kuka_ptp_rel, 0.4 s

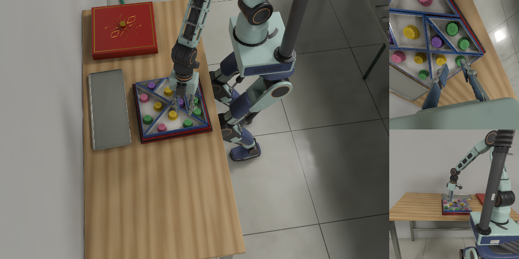R joints -14 22 31 119 -14 35 -14, 354 300 99, 6 12 -99, -92 38 0, 38. Torso joints 311. Base. Camera 420 1099 1378, -6 -48 -88, -99 15 -1

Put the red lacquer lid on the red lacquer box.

PTP_REL {A1 7.67, A2 -4.19, A3 -5.30, A4 2.92, A5 4.13, A6 0.88, A7 3.04}
GRIP(45.6)
